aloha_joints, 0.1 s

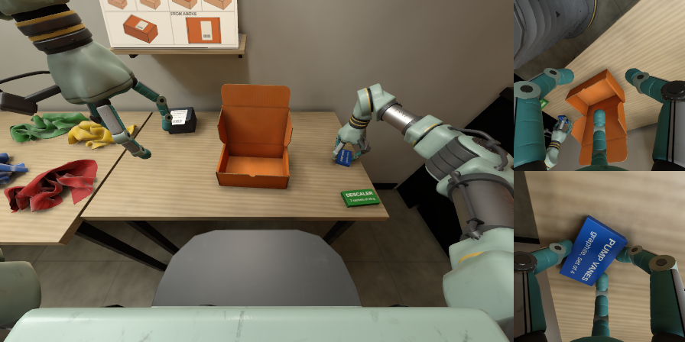R joints 79 40 -78 63 -135 109 101, 608 -350 15, 0 0 -100, 40 92 0, 52, tips 0 -45 146, 24 17 145, -21 17 145. L joints 105 49 -61 117 -116 144 102, 365 216 306, 0 -14 -99, 17 98 -14, 73, tips 0 45 147, 38 -23 147, -38 -22 147. Torso joints 268. Base. Head 0 50. Camera 103 0 519, 64 0 -77, 0 -100 0
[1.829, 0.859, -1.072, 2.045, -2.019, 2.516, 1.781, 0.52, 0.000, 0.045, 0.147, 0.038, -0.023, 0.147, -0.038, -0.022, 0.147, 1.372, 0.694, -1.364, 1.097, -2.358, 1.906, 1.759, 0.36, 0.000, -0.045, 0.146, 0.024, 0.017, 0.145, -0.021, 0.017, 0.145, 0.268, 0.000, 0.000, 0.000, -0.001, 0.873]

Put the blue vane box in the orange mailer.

[1.829, 0.859, -1.072, 2.045, -2.019, 2.516, 1.781, 0.52, 0.000, 0.045, 0.147, 0.039, -0.022, 0.147, -0.039, -0.022, 0.147, 1.375, 0.693, -1.365, 1.096, -2.358, 1.908, 1.757, 0.26, 0.000, -0.031, 0.144, 0.023, 0.009, 0.144, -0.020, 0.006, 0.143, 0.268, 0.000, 0.000, 0.000, -0.002, 0.873]
